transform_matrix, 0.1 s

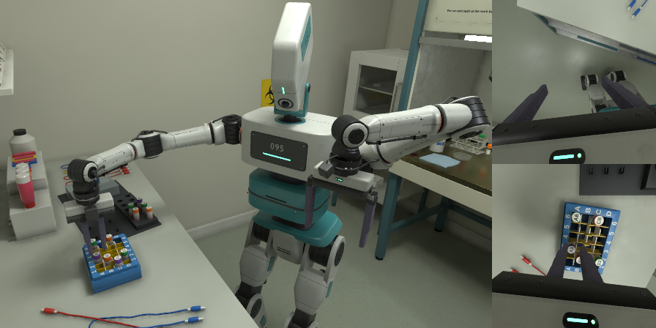R 586 -369 99, 0 0 -100, -90 43 0, 28. L 342 278 279, 0 0 -100, 0 -100 0, 128. Base. Camera 1074 496 781, -76 -50 -41, -56 83 2
right matrix: -0.426 -0.905 -0.002 0.586 -0.905 0.426 -0.002 -0.369 0.003 0.001 -1.000 0.099; gripper: 0.028
left matrix: 1.000 0.000 0.000 0.342 0.000 -1.000 -0.001 0.278 0.000 0.001 -1.000 0.279; gripper: 0.128
base: 0.000 0.000 0.000

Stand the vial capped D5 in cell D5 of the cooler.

right matrix: -0.418 -0.908 -0.002 0.551 -0.908 0.418 -0.002 -0.389 0.003 0.001 -1.000 0.113; gripper: 0.034
left matrix: 1.000 0.000 0.000 0.342 0.000 -1.000 0.000 0.277 0.000 0.000 -1.000 0.280
